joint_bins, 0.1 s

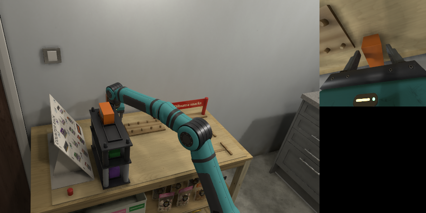R joints -31 30 68 -5 72 28, 867 460 65, 17 1 -98, -8 100 0, 74. Camera -411 613 985, 80 -28 -53, -26 -96 10

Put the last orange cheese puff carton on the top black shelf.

128 128 129 128 127 128 172
